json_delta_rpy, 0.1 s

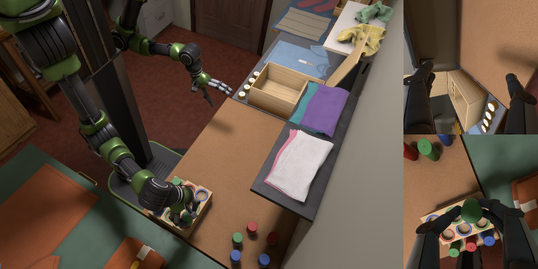R 536 -310 955, 20 -7 -98, -31 -95 0, 30, tips 0 -24 145, 12 22 147, -12 24 147. L 376 213 1001, 84 0 -54, -54 0 -84, 126, tips 0 75 145, 12 -75 147, -12 -74 147. Base. Camera 757 -571 1909, -31 50 -81, 86 51 -1

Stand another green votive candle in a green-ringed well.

{"right": {"position": {"x": -14.4, "y": -0.8, "z": -2.7}, "grip": 0.12}}
